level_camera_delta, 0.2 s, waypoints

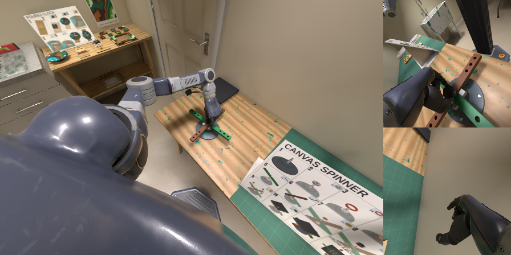R 754 344 84, 40 92 5, -13 0 99, 47, tips 15 5 124, 14 89 125, 6 44 74, -10 40 66, -21 39 59. L 98 586 419, 1 100 1, -38 0 93, 17, tips 15 -25 124, 15 -70 125, 7 -45 63, -10 -42 56, -22 -41 51. Base. Head 34 57. Camera 676, 0 84 54, 100 0 0

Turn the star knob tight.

R500500500500500500501t500500500i500499500m500500500r500500500l500500499 L499501500500559501485t501487497i503518496m500500501r499500501l500500500 B500500500
